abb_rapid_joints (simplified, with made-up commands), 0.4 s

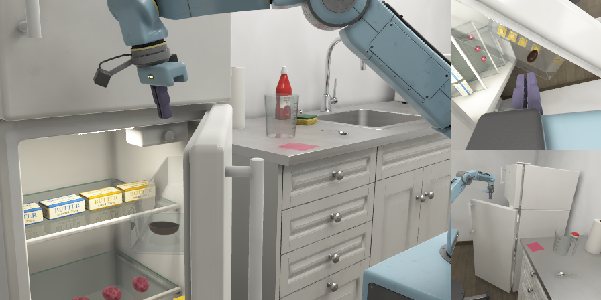R joints -46 42 4 56 -48 114 105, 477 416 195, -3 -23 -97, -100 7 2, 3. Torso joints 507. Base. Camera -284 911 309, 75 -63 -20, -64 -77 0
MoveAbsJ [-45.6,41.6,3.7,56.0,-47.6,114.5,105.1], v10, fine, tool0;
g_MoveTo 2.9;
Set_torso [507.2];
Set_base [0.0,0.0,0.0];

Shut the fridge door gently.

MoveAbsJ [-44.5,35.2,8.5,66.0,-50.4,107.8,96.6], v100, fine, tool0;
g_MoveTo 6.4;
Set_base [0.1,0.0,0.0];
